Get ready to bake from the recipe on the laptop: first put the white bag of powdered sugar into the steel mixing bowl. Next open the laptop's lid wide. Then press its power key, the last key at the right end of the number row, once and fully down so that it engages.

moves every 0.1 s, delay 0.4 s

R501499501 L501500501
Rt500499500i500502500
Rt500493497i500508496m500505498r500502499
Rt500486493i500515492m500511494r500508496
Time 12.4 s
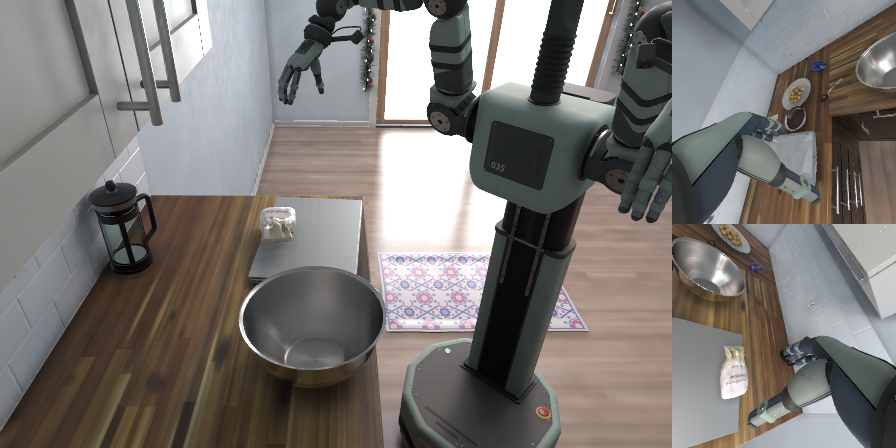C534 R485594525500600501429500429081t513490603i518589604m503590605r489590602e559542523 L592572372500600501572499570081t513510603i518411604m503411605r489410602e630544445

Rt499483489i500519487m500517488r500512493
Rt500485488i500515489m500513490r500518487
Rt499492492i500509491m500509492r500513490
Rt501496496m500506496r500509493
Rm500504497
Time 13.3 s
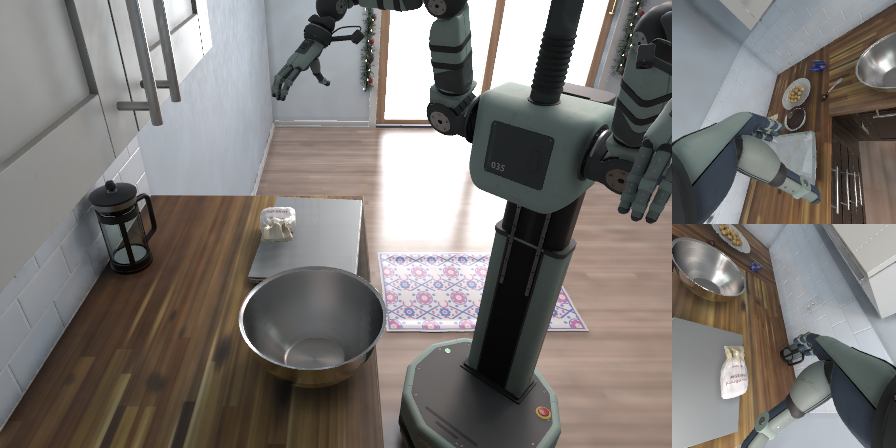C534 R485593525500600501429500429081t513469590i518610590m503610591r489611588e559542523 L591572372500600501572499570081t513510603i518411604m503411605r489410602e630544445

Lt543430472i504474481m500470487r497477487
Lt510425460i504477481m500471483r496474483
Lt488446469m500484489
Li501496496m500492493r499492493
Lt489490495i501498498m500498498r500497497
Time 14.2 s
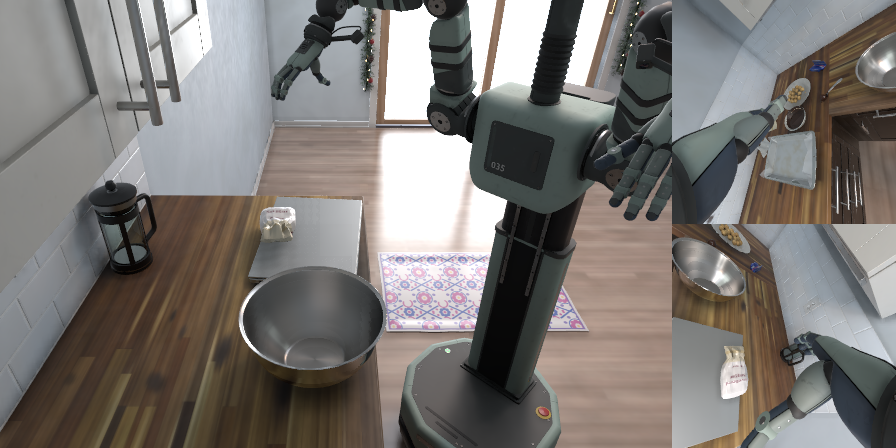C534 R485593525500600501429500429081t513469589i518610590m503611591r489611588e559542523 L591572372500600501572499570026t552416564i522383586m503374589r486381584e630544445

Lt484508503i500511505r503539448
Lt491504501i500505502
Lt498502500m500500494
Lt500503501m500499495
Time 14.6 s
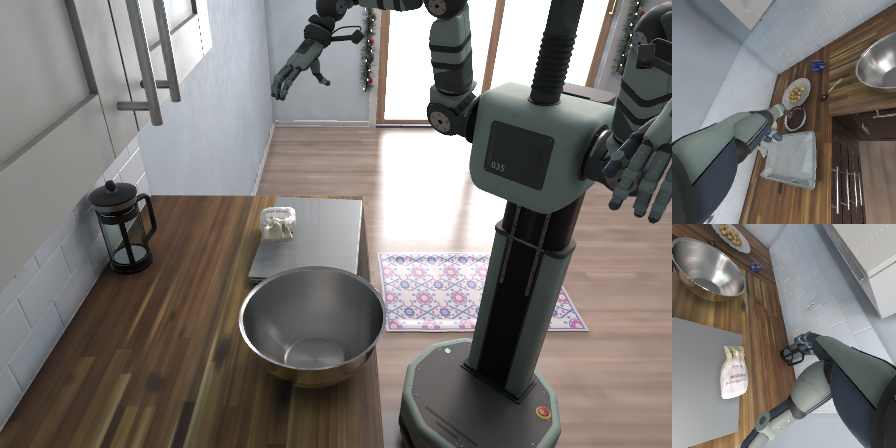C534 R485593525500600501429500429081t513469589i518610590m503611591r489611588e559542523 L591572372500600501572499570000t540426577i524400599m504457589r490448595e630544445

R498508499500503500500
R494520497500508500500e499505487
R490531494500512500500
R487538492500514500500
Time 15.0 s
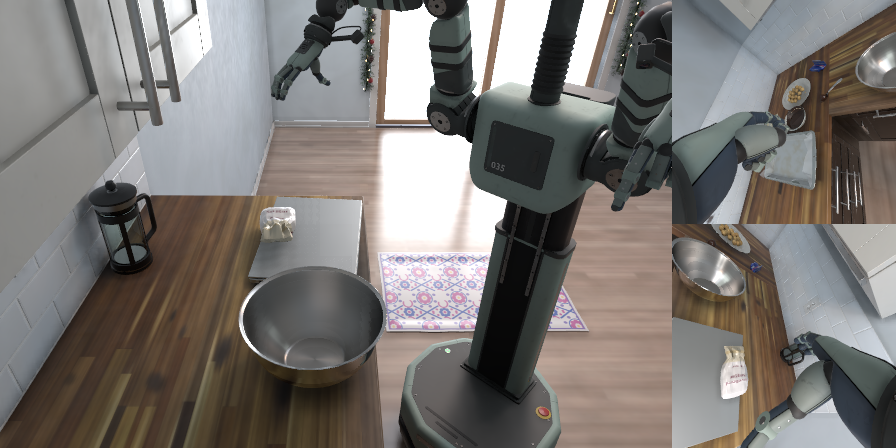C534 R485593525500600501429500429081t513469589i518610590m503611591r489611588e559542523 L591572372500600501572499570000t528432578i524407602m504467557r492469550e630544445

R485542491500516500500
R485543491500517501500 L501499501
R486544492500517501500
R486543492500517500500
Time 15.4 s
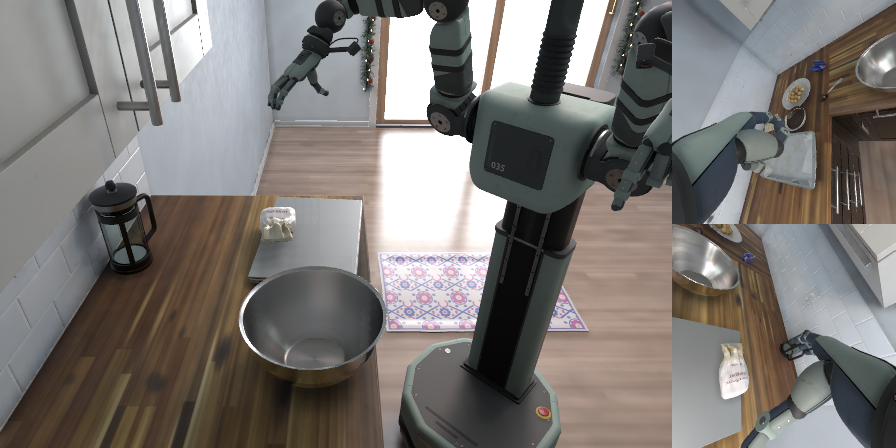C534 R482603523500600500421500439081t513469589i518610590m503611591r489611588e557545516 L592572372500600501572499570000t528434579i524407602m504466554r492469550e630544445

R486542492500517500500
R486541491500516501500
R487538492500514501500
R488535493500513500500
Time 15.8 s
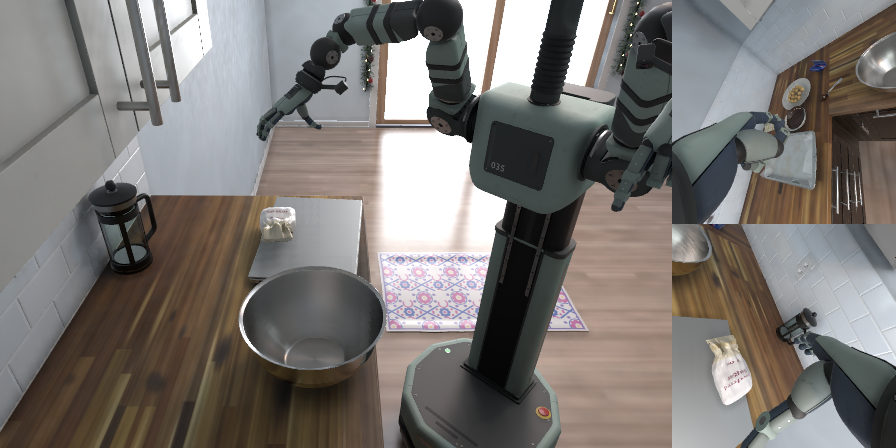C534 R475621518500600500409500460081t513469589i518610590m503611591r489611588e552553504 L591572372500600501572499570000t528434579i524407602m504466554r492469550e630544445

R489531494500512500500e490520486
R490528494500511500500e492514491
R493519496500508501500e494508496
R498508499
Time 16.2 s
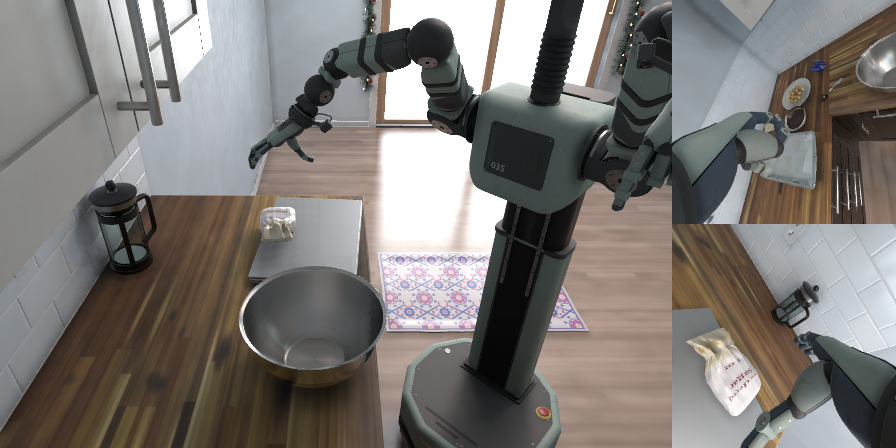C534 R469638514500600500402500481081t513469589i518610590m503611591r489611588e547563496 L592572372500600501572499570000t528434579i524407602m504466554r492469550e630544445

hold
R501499501500500500500
R501499501
hold
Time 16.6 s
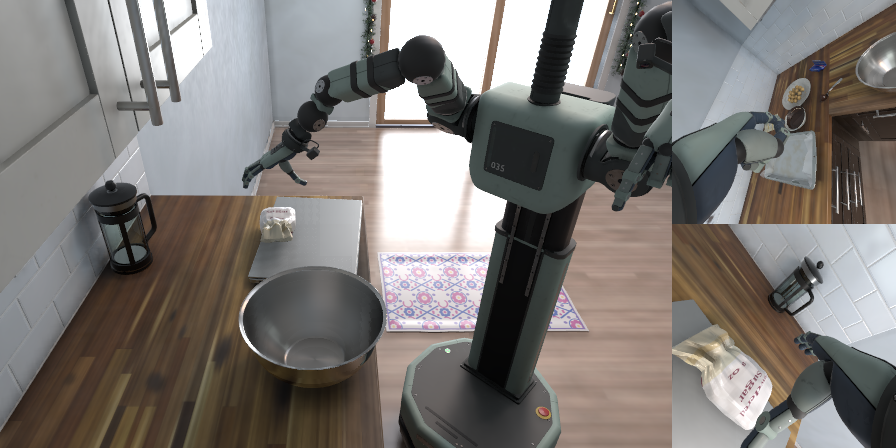C534 R465649512500600500400500495081t513469589i518610590m503611591r489611588e545567493 L591572372500600501572499570000t528434579i524407602m504466554r492469550e630543445

hold
hold
R501498502
hold
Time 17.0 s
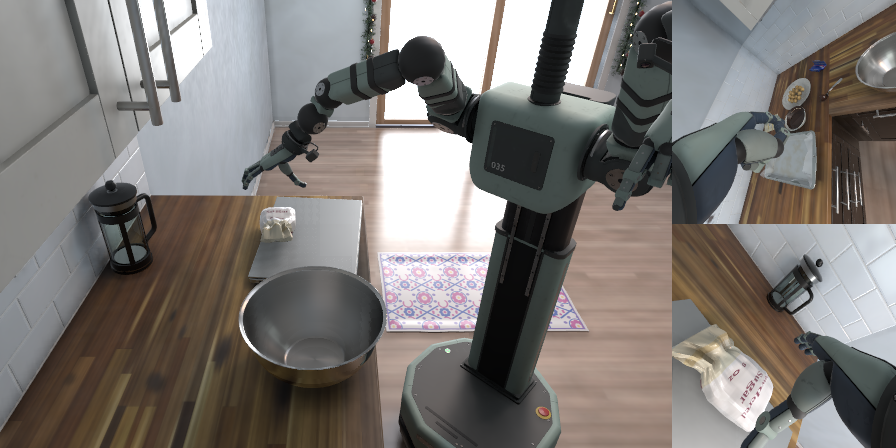C534 R465649512500600500400500495081t513469589i518610590m503611591r489611588e545567493 L592572372500600501572499570000t528434579i524407602m504466554r492469550e630543445

hold
hold
R501512501e494501503
R501525501e488505503
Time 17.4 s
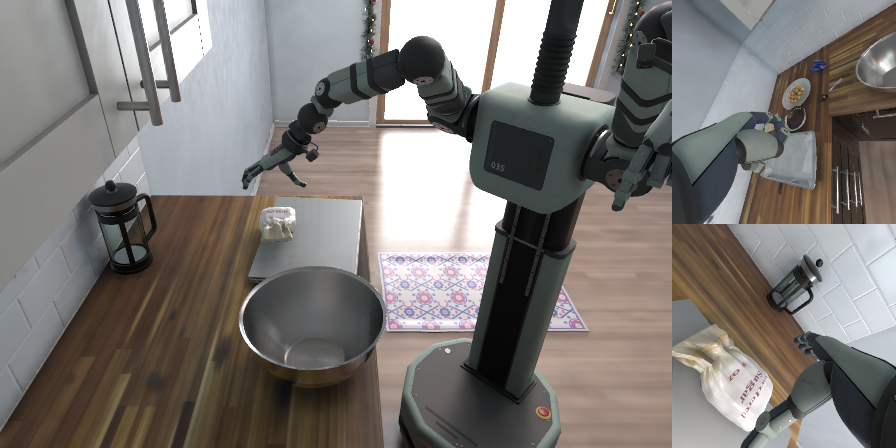C534 R465648512500600500400500495081t513469589i518610590m503611591r489611588e545566494 L592572372500600501572499570000t528434579i524407602m504466554r492469550e630543445

R501531501
R501530501
R501527501
R502524501
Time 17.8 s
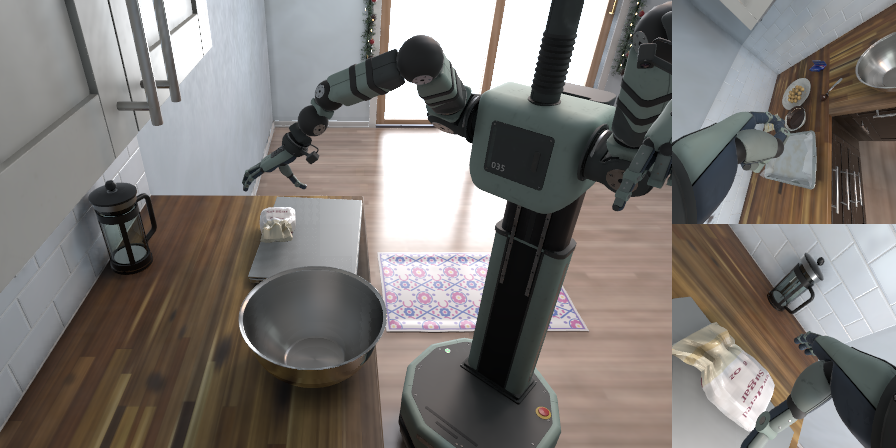C534 R465653512500600500400500495081t513469589i518610590m503611591r489611588e543567494 L592572372500600501572499570000t528434579i524407602m504466554r492469550e630543445

R502520501
R501515501
R501508500
hold
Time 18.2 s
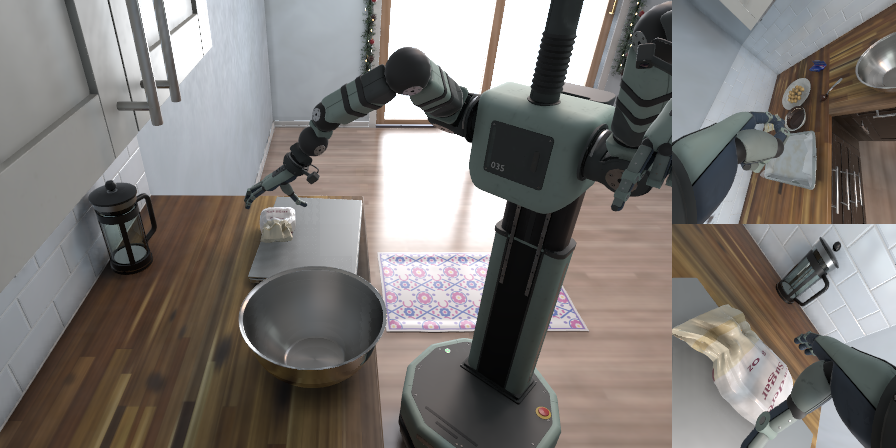C534 R465665512500600500400500495081t513469589i518610590m503611591r489611588e538573493 L591572372500600501572499570000t528434579i524407602m504466554r492469550e630543445

hold
R500499501
Rt500501502i500498502m500498502r500497502
Rt500505505i500495505m500495505r500494505
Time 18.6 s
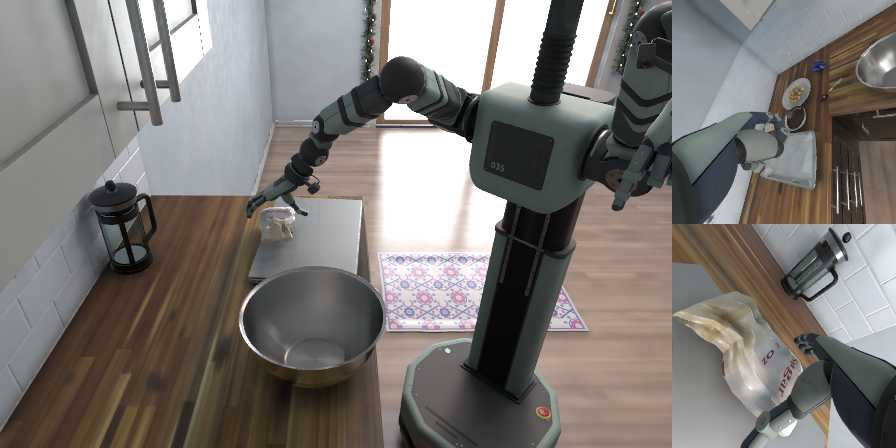C534 R465669512500600500400500495081t513469589i518610590m503611591r489611588e536576492 L592572372500600501572499570000t528434579i524407602m504466554r492469550e630543446

Rt500508507i500492507m500491507r500491507
Rt500511508i500490508m500489508r500489508
Ri500489508m500489508r500489507
Rt500506504i500488507m500489507r500489507
Rt500504502i500488506m500489505r500489505
Rt500504502i500488504m500488503r500488503
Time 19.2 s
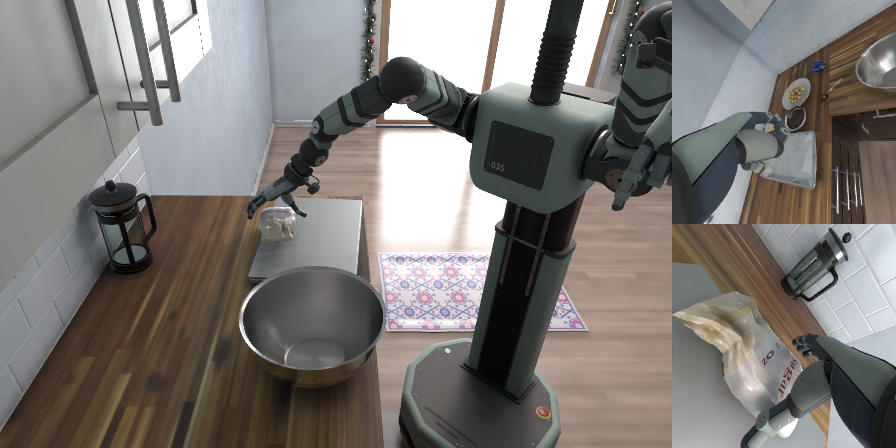C534 R465669512500600500400500495081t513475594i518604595m503604596r489604594e536576492 L592572372500600501572499570000t528434579i524407602m504466554r492469550e630543445

Rt500506503i500489502m500489501r500488501
Rt500507503i500490501m500489500r500489500
Rt500508503i500491500m500489500r500490500
Rt499510503m500494500r500495500
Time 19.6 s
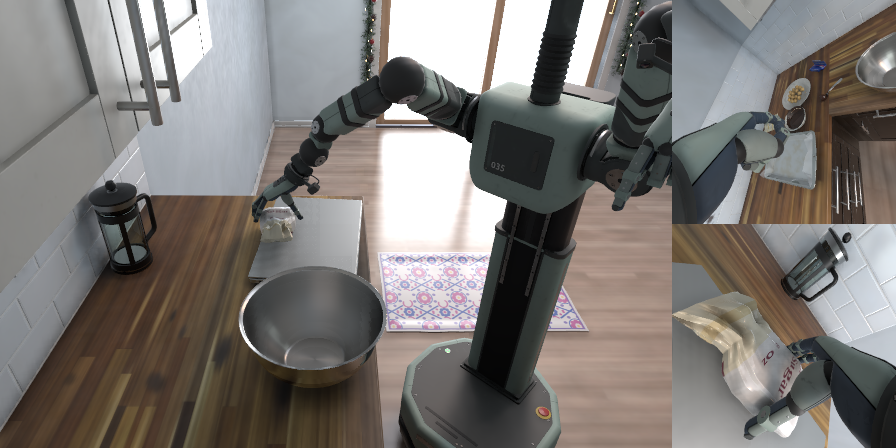C534 R465669512500600500400500495081t513483600i518590604m503591604r489590602e536576492 L592572372500600501572499570000t528434579i524407602m504466554r492469550e630543445

Rt499500500i500494500m500494500r500495500
Rt499501500i500498500m500499500r500495500
Rt499512503i500491500m500493500r500491500
Rt499520505i500487500m500492500r500491500
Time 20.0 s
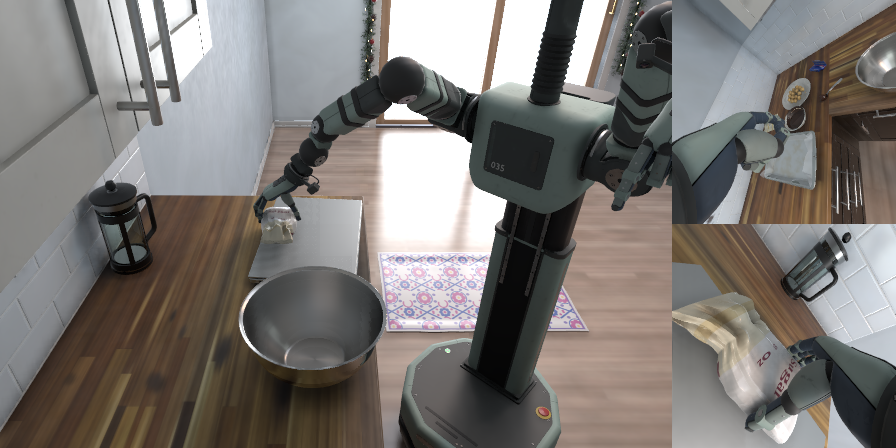C534 R465669512500600500400500495079t513487602i517579605m503579605r489579602e536576492 L591572372500600501572499570000t528434579i524407602m504466554r492469550e630543445

R501498501t500524505i500486500m500491500
R501488501t499522504i500487500m500492500r500494500
R501477501r500494500
R501464501t499518502r500494500
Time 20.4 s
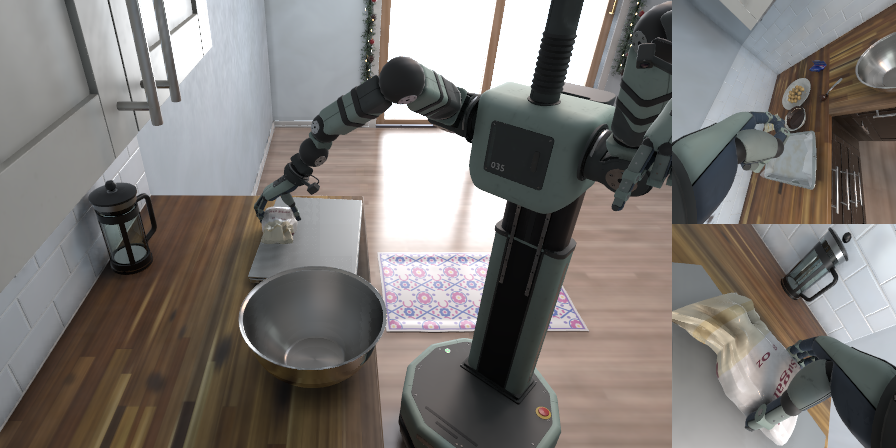C534 R465669512500600500400500495074t513489603i517575605m503576605r489574602e536576492 L592572372500600501572499570000t528434579i524407602m504466554r492469550e630543445

R501454500m501494499r500494500
R501448497i500492499r500498500e522469514
R503447492500498500500r500498500e523466519
R505452480500496501500t499516501e525468521
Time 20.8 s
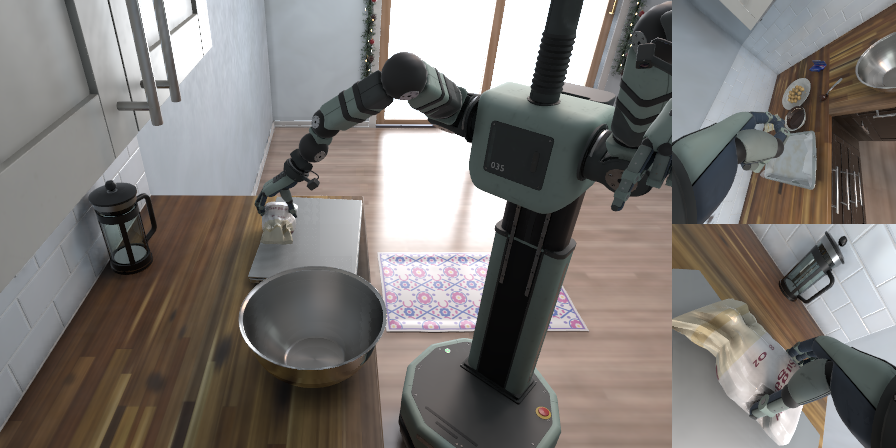C534 R465663512500600500400500495060t514497605i517568605m503572605r489571602e540570494 L591572372500600501572499570000t528434579i524407602m504466554r492469550e630543446

R508461467499493501500i501492499e523472520
R511477455499491501500e517481516
R512489449499490502500e512490508
R512497447499489502500t500516500i500492499m500494499e506496503
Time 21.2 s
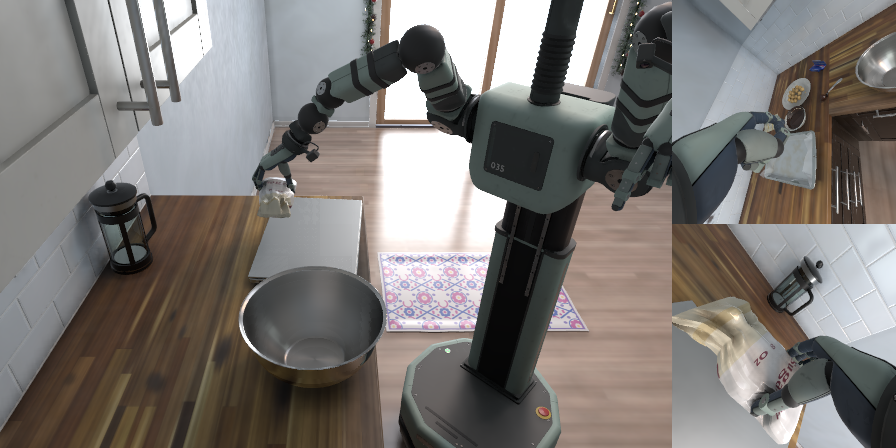C534 R466643510500600500400500494058t514499606i517567605m504571605r489571602e550557501 L592572372500600501572499570000t528434579i524407602m504466554r492469550e630543445

R513498447499489502500e501498503
R513499448498489502500e498500502
R513499448498489502500t500516500i500491499m500494499e496503498
R513500447498489502500e493505496
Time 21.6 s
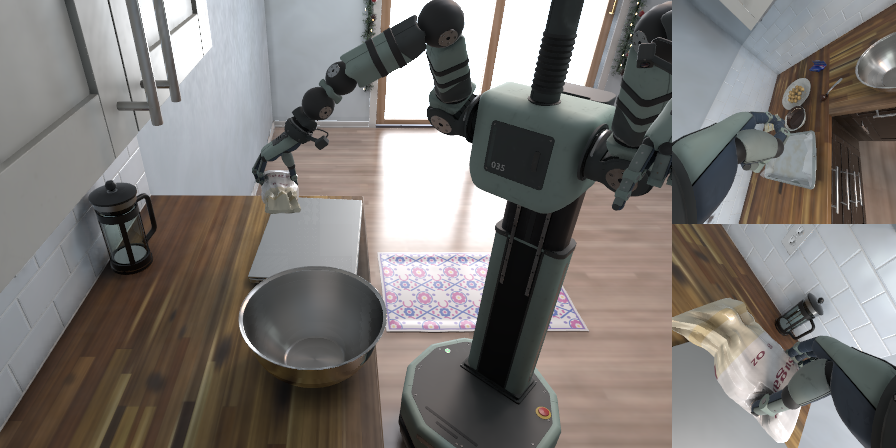C534 R470634490497600499402497481057t513499606i517567605m504571605r490571602e556551505 L592572372500600501572499570000t528434579i524407602m504466554r492469550e630544445

R513500448499489502500t500515500i500492499e493507492
R513500448499489502500t499514500e491509491
R513500447498489502500t499512500i500493499r500498500e492512488
R513500448498490502500t499511501i500494500e491514487
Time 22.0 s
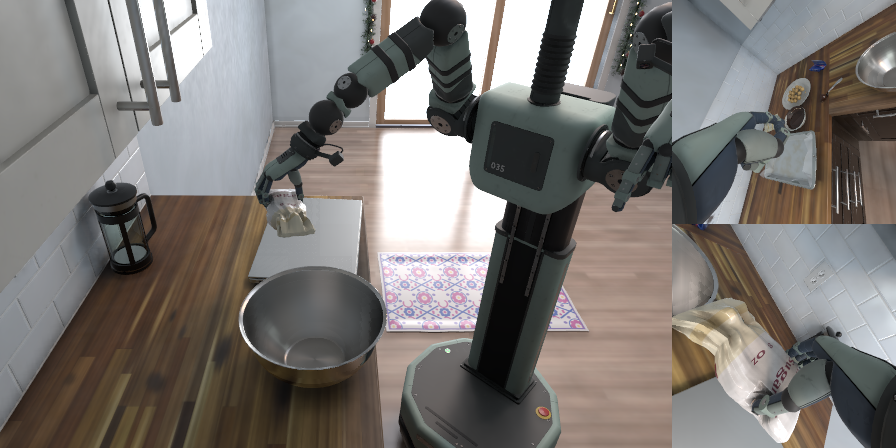C534 R474634468495600497406494465055t514500605i517566605m504570605r490571602e555552505 L592572372500600501572499570000t528434579i524407602m504466554r492469550e630544445

R513499449498490502500t500509501i500495500m500495500r500499500e490516486
R512499451499490502500t500508501i501496500m500496500e492518484
R511499454499490502500e494520482
R510499459499491502500t500511501i500495499e491520485
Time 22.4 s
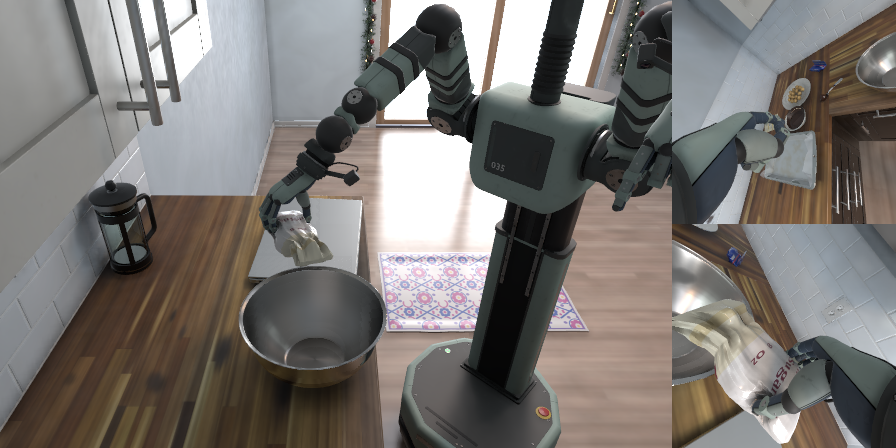C534 R479635445493600494413491451056t513499605i517566605m504570605r490571602e552556500 L592572372500600501572499570000t528434579i524407602m504466554r492469550e630543445

R509499464498492501500t500512501m500495499e490519487
R508499470498494501500i500494499e493518487
R507499475499495501500
R504499486
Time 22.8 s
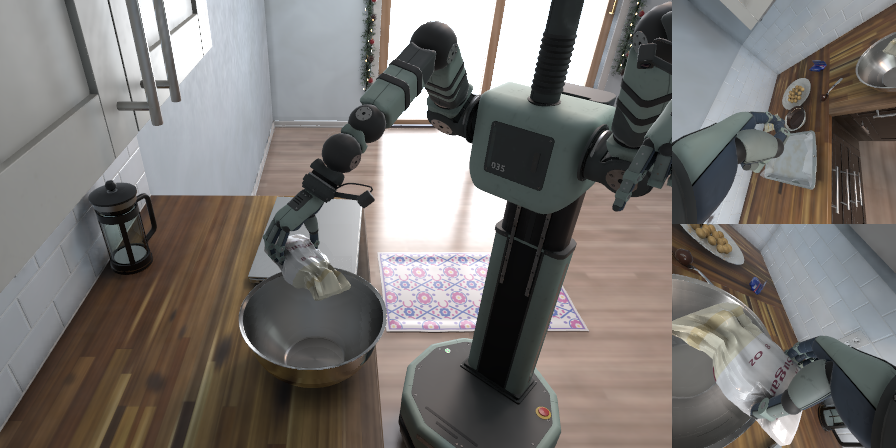C534 R484635424490599493422488439059t513496604i518567605m503570606r490571602e550563494 L592572372500600501572499570000t528434579i524407602m504466554r492469550e630544446

R502499495499498500500t500511501i500495500
Rm500496499
Rt500510501
hold
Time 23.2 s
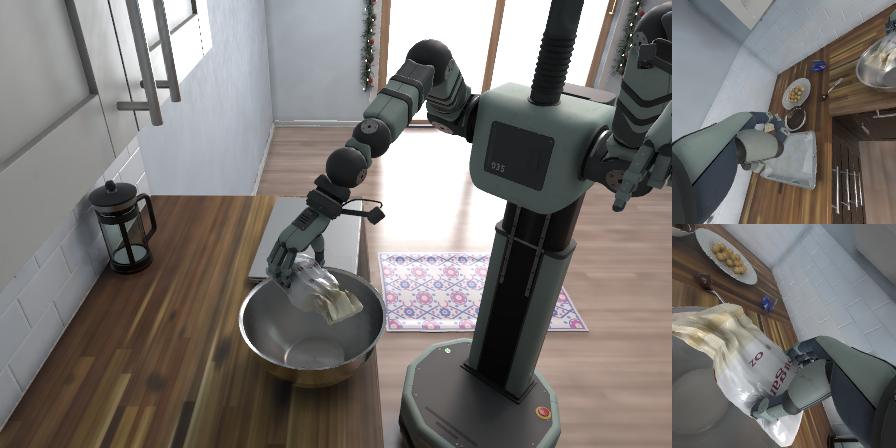C534 R487635411490599491427486433059t513497604i517566605m503570606r490571602e548569490 L592572372500600501572499570000t528434579i524407602m504466554r492469550e630543446

Ri500496499
R500498502t500510501
R500498503
hold
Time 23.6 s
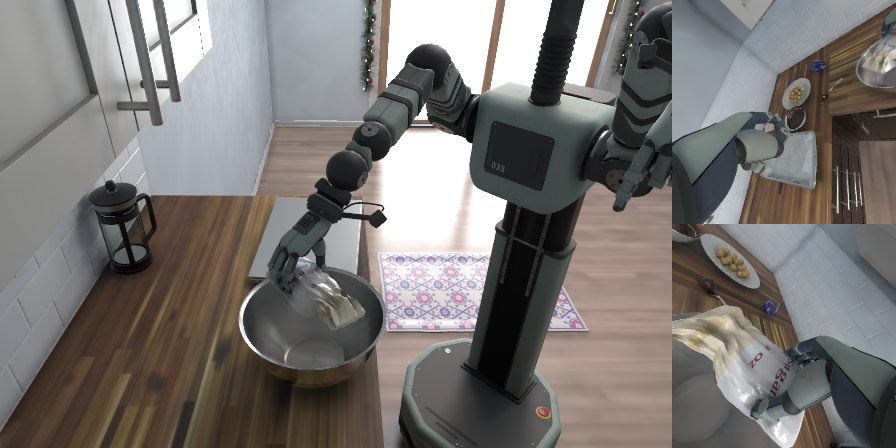C534 R487635410490599490428486432059t513496604i517566605m503570605r490571602e548569490 L592572372500600501572499570000t528434579i524407602m504466554r492469550e630543446

Rt500511501i500495500
hold
hold
hold
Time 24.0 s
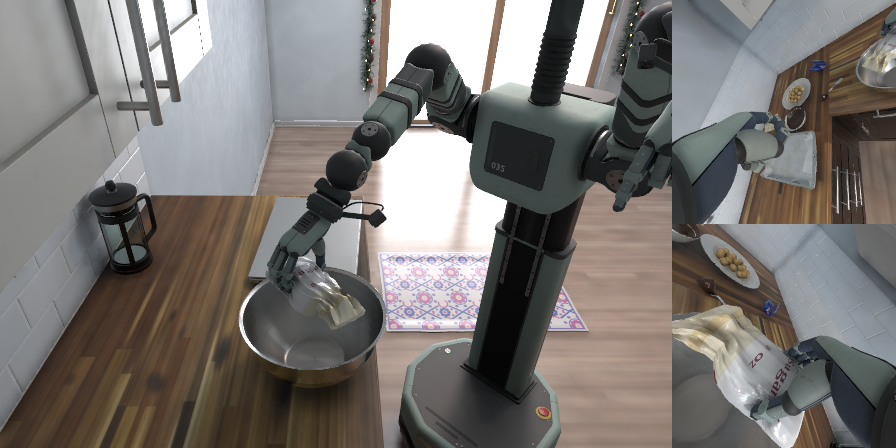C534 R487635411490599490428486432060t513496604i517567605m503570605r490571602e548569490 L592572371500600501572499570000t528434579i524407602m504466554r492469550e630543446

Rt500510502i500496500
Rt500509502
hold
Rt500512501i500495499
Rt500516501i500493499m500495499
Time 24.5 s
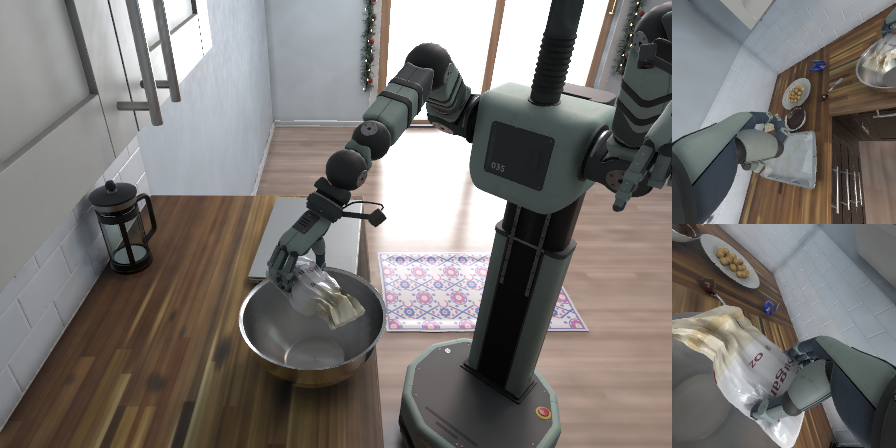C534 R487635411490599490428486432060t513496604i517567605m503570605r490571602e548569490 L592572372500600501572499570000t528434579i524407602m504466554r492469550e630543446

R501505502t500519501i500491499m500494499r500498500
R501518502t500517501i500492499
R501531502t500513501i500494499m500495499
R500538502t500510501i500496500r500499500e488520493
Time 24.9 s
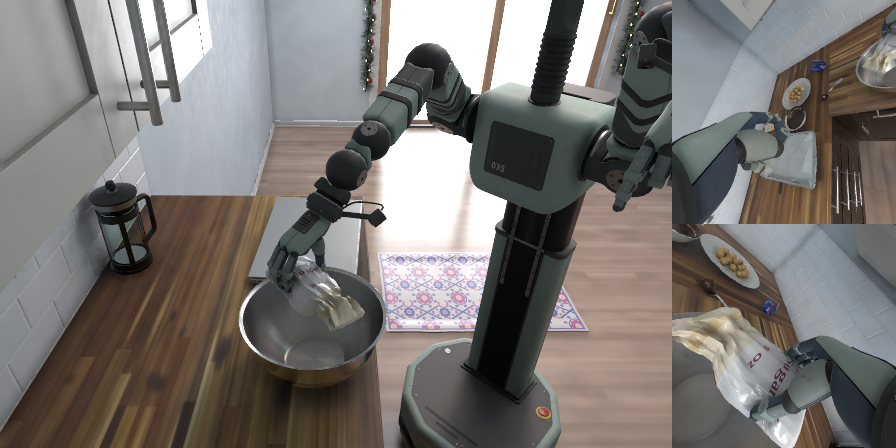C534 R487635411490599490428486432060t513496604i517566605m503570605r490571602e548569490 L592572372500600501572499570000t528434579i524407602m504466554r492469550e630543446

R500539502t500508501i500497500m500497500e487522493
R500535502t500507501i500497500e489521493
R501531502
R501527502t500510501
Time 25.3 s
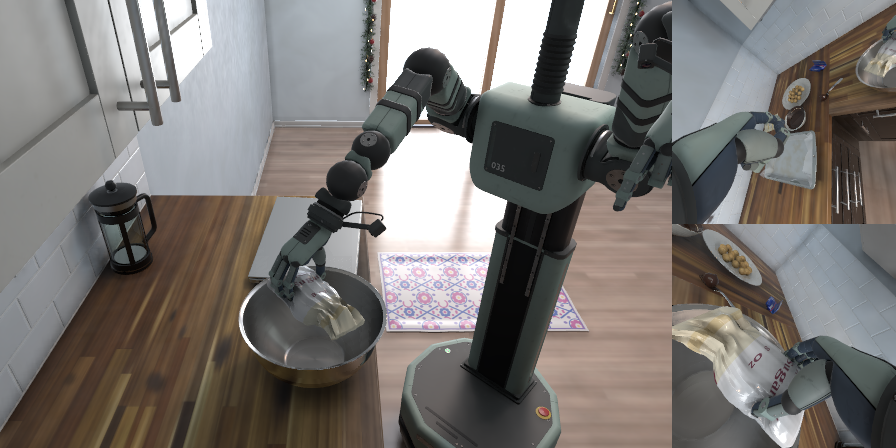C534 R487645411490599490428486432057t513498604i517565605m503569605r490570602e546573488 L592572372500600501572499570000t528434579i524407602m504466554r492469550e630544445

R501523503t500512501i500495499m501495499
R501518502t500513501i500494499
R501513502
Rt500510501i500496500
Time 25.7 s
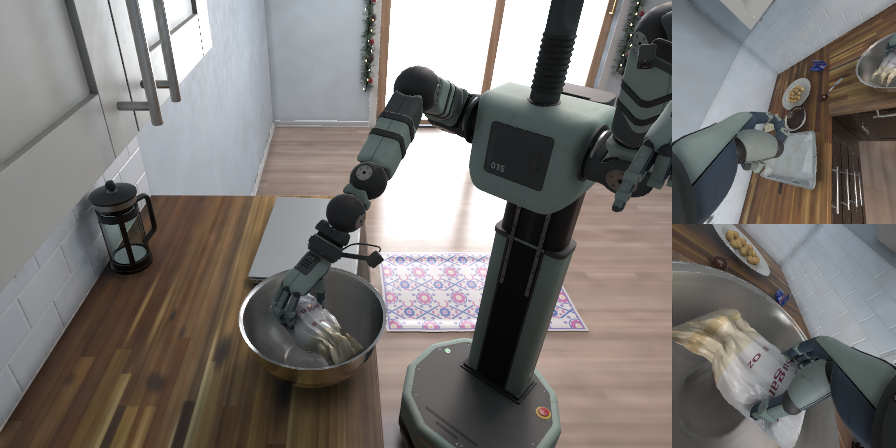C534 R487660411490599490428486432060t513496604i517567605m503570606r490571602e542581485 L592572372500600501572499570000t528434579i524407602m504466554r492469550e630543446

Rt499508501m500496499
R501499501t499507501i500497500m500497500r500499500
Rt499507501
hold
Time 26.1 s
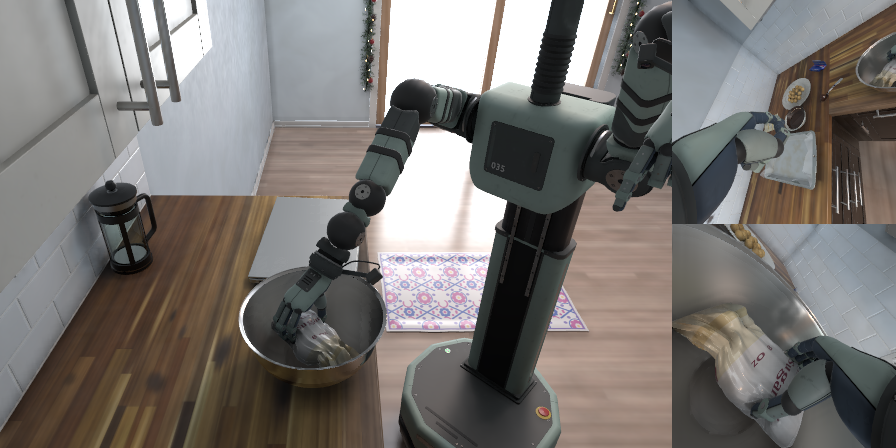C534 R487667411490599490428486432058t513497604i517566605m503569605r490571602e541585484 L592572372500600501572499570000t528434579i524407602m504466554r492469550e630543446

Rt499510501i500495499m500495499
Rt500512501
hold
Ri500495500
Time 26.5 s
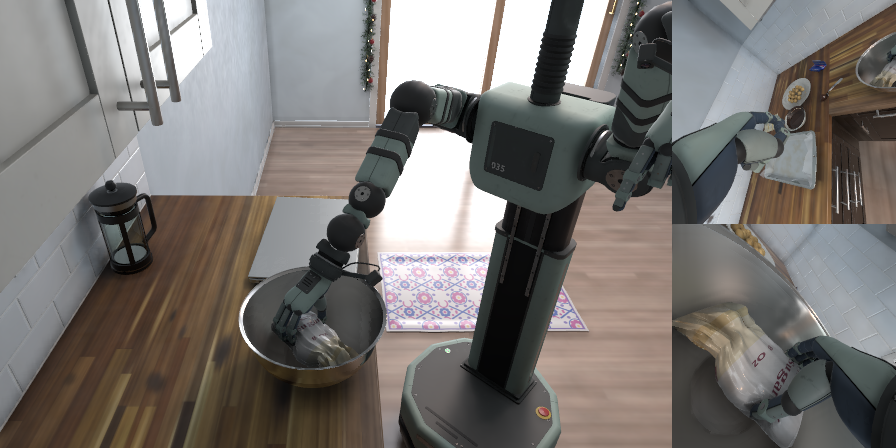C534 R487667411490599490428486432061t513495604i517567605m503570606r490571603e541585484 L592572372500600501572499570000t528434579i524407602m504466554r492469550e630543446

Rt499509501i500496500
Rt499508501
R501498501t499507501i500497500m500496500
hold
R501499501r500500499
Rt499505501i501501500m501500500r500503500
Rt499498500i501513500m500511500r500512500
Rt500491497i501523497m500518498r500516499
Rt500491497i500522496m500518497r500518497
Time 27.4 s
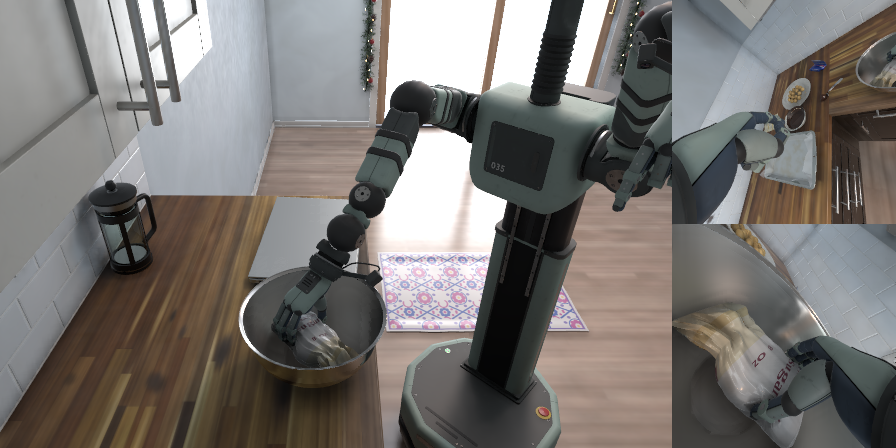C534 R487667411490599490428486432061t513495604i517567605m503570606r490571602e541585484 L592572372500600501572499570000t528434579i524407602m504466554r492469550e630543446

Ri500516496m500516496r500513497
Ri500506498m500508498
hold
hold
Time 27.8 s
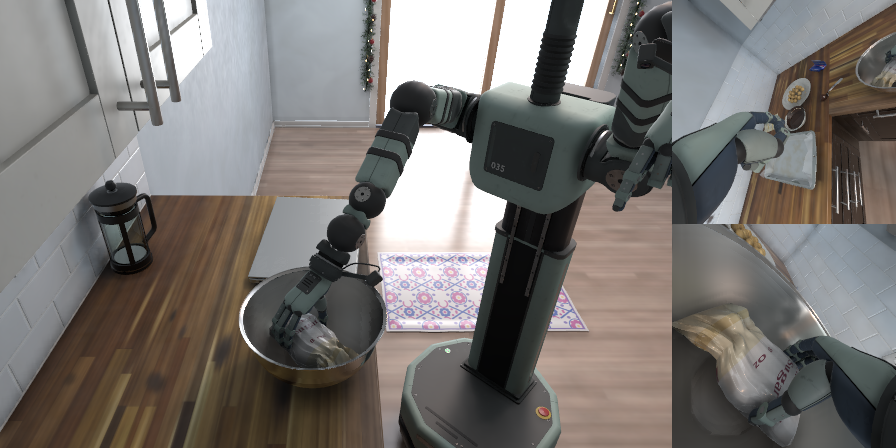C534 R487667410490599490428486432081t513488602i518588603m503587605r490587602e541585484 L592572372500600501572499570000t528434579i524407602m504466554r492469550e630543446

R501492503
R502482504
R503471505
R503465506
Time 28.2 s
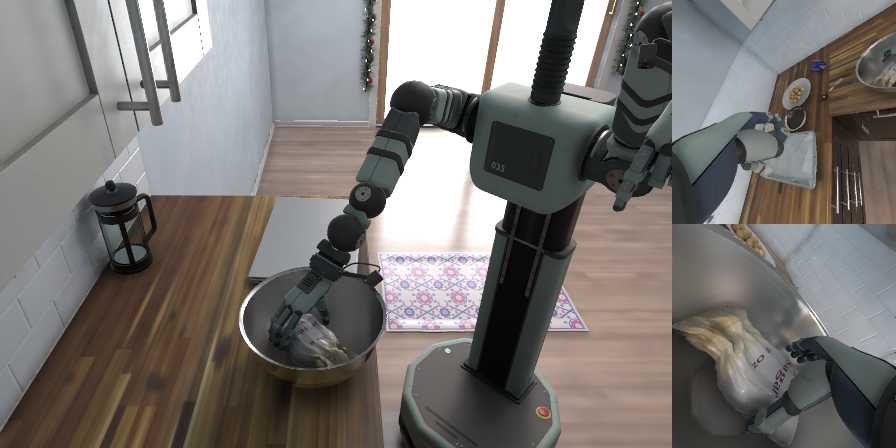C534 R487667410490599490428486432081t513485601i518594602m503595603r490594600e541585484 L592572372500600501572499570000t528434579i524407602m504466554r492469550e630543446

R502463506
R502465506501500500500
R503468505
R503471505
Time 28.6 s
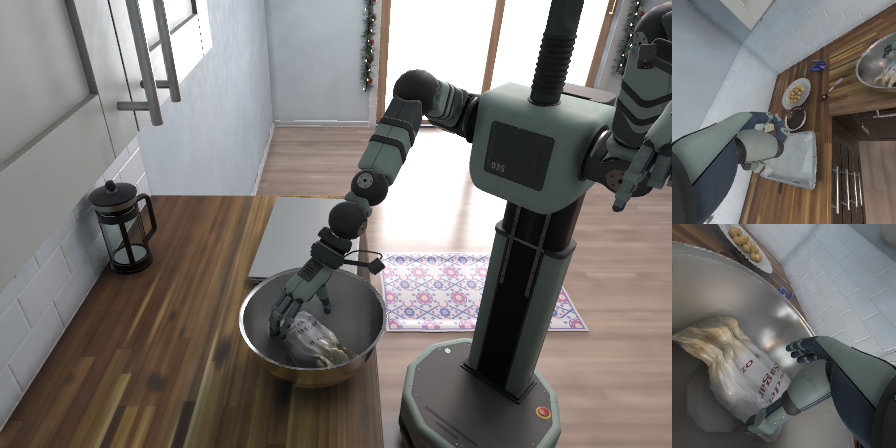C534 R488657412490599490428486432081t513484601i518594601m503595603r490594600e544577487 L592572372500600501572499570000t528434579i524407602m504466554r492469550e630543446

R502480504
R501491503
hold
hold
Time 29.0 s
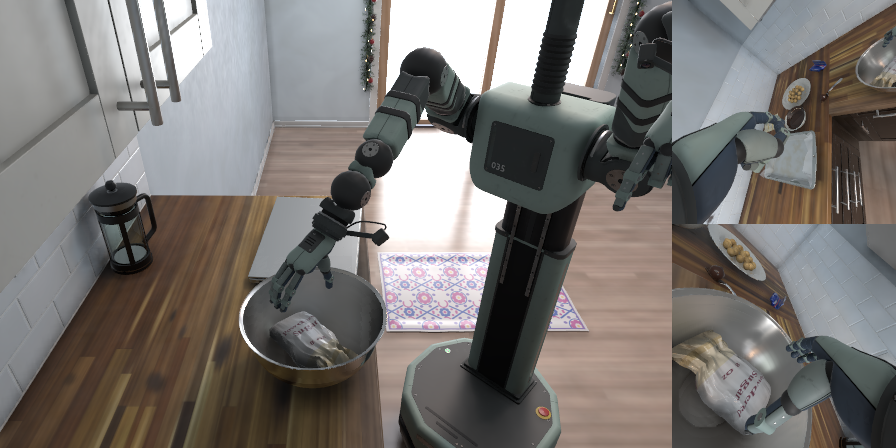C534 R489644414490599491428486432081t513484601i518594601m503595603r490594600e547569491 L592572372500600501572499570000t528434579i524407602m504466554r492469550e630543445

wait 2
Ri499499500m500497501
Rt500502501i498498501m500483499r500489502
Rt500503502i496497502m501454487r500464498
Rt500505502i496496502m502448468r501445476
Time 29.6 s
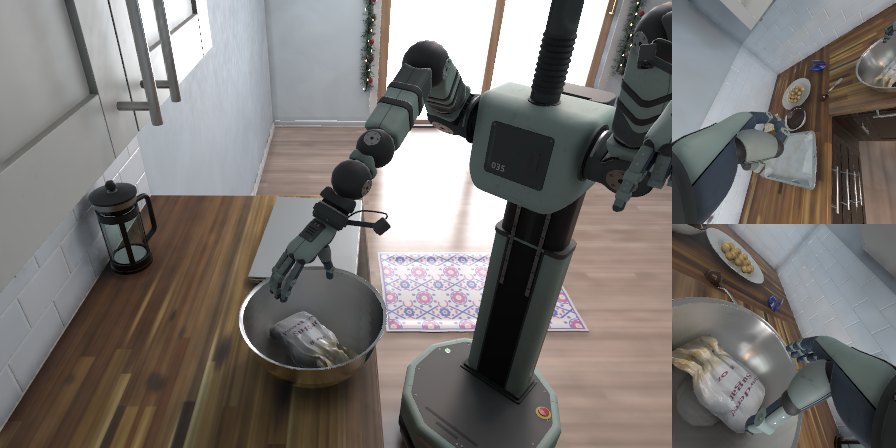C534 R489642414490599491428486432081t513484601i518594601m503595603r490594600e547568491 L592572372500600501572499570000t528434579i524407602m504466554r492469550e630543445

Rt500504502m502463463r502453456
Rm501485473r502476460
hold
Rm500499496r500500493
Rm500500498r500500498
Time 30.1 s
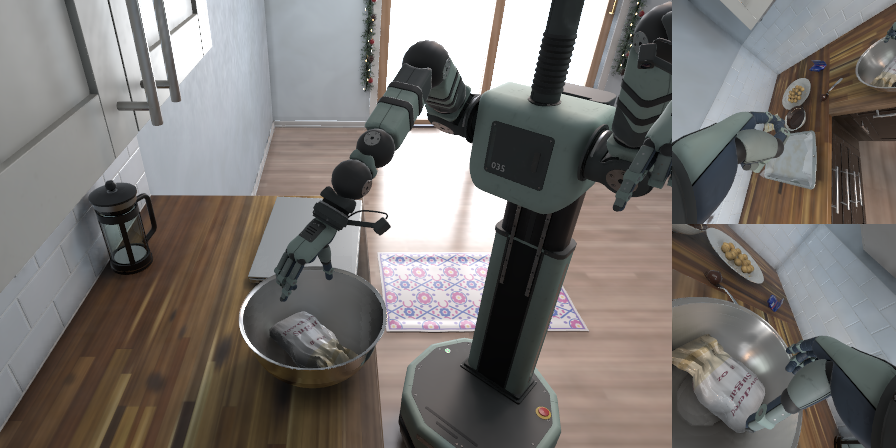C534 R489642414490599491428486432067t513488603i514591603m504544582r490547588e547568491 L592572372500600501572499570000t528434579i524407602m504466554r492469550e630543446

hold
Le506497502
Le510495505
Ri500495501 Le510496505
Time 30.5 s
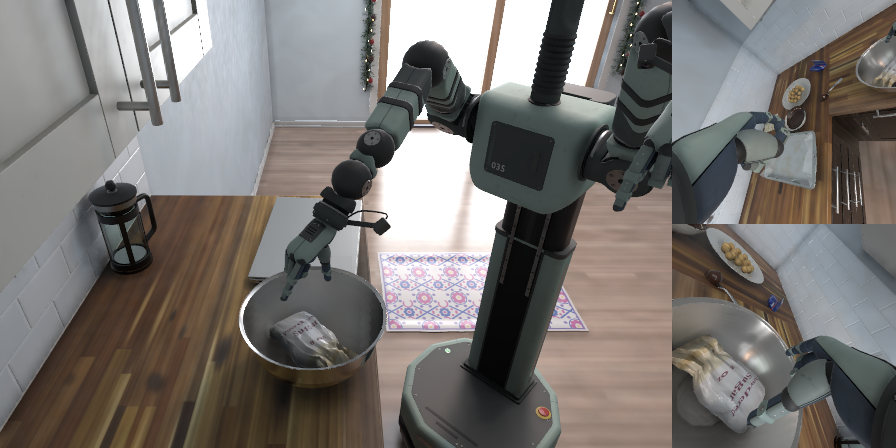C534 R489642414490599491428486432061t513490603i513590604m505537563r491534556e547568491 L592572372500600501572499570000t528434579i524407602m504466554r492469550e630543446

R500499508499504498500t500504501i500491500 L496506508500502501500
R499499517498508496500t500507501i500488496 L488516515500505501500
R498498526496512494500t500509498i500489491 L480525522499507502500
R498498532496515492500t500510493i500490488 L476529527499508502500
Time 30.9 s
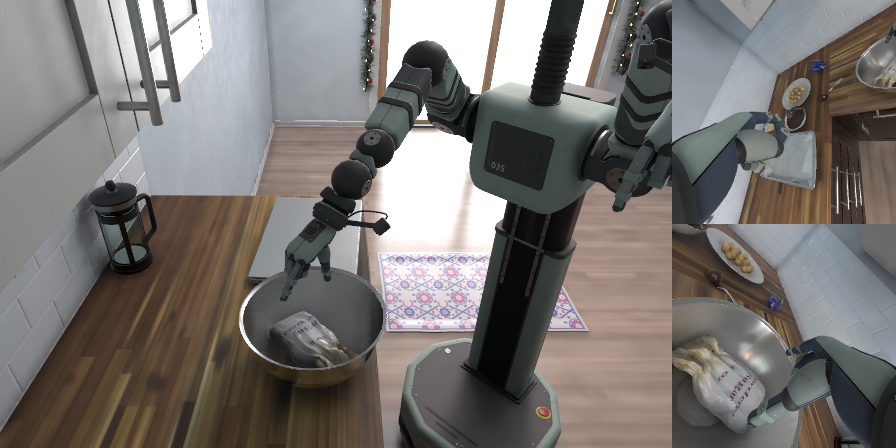C534 R489642414490599491428486432060t513490603i513588604m505537562r492534556e547568491 L592572372500600501572499570000t528434579i524407602m504466554r492469550e633542448

R499497534496517491500t500511488i500491491 L475531530499509502500
R500497534496517491500t500511488i500491495 L475533530500510503500
R500498534496517491500t500510492i501490499 L476533528500510503500e486504517
R500499534496516491500t501510497 L476533527500509503500e490503515
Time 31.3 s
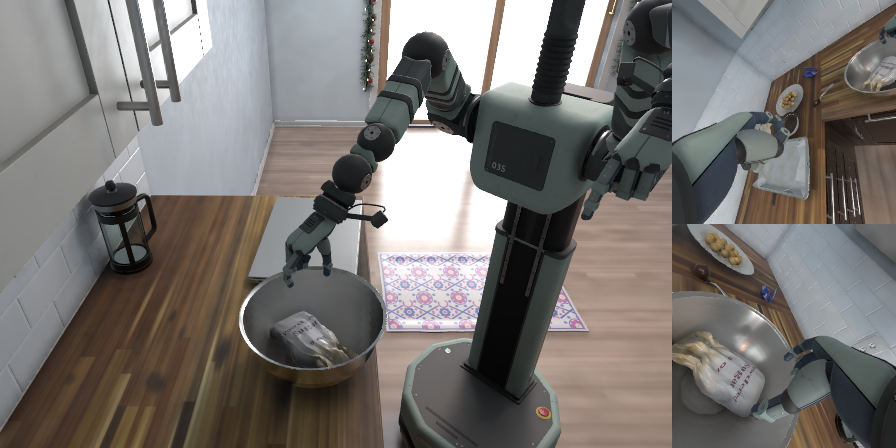C534 R489641423497599487417490445042t513500602i513572596m505537562r492534556e546563496 L585582379498600501578501563000t528434579i524407602m504466554r492469550e626542456

R501500535496517491500t501510499i501495500 L475534528500509503500e495501512
R501500535496517492500t500504500i500496500 L475534529500509503500e499500508
R502500536496517492500 L475534529499510503500e501500504
R503501537496516491500 L476533529499510503500e503499499
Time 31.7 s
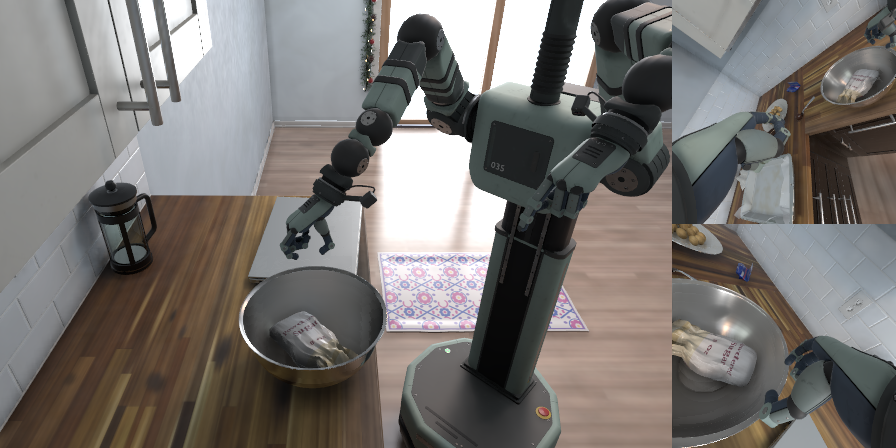C534 R489641437506598481405499468023t513513591i514561592m505537562r492534556e545557504 L574596391494600501586505552000t528434579i524407602m504466554r492469550e620543464

R504502538496516491500t500502500 L477533529500510503500e505498493
R504503539496517491500t501503500 L477533530500510503500e506498488
R505504539496517491500t501504500 L478532532500510503500e506498485
R507505540496517491500t500501499i500498499r500500499 L479531534500510503500e505499482
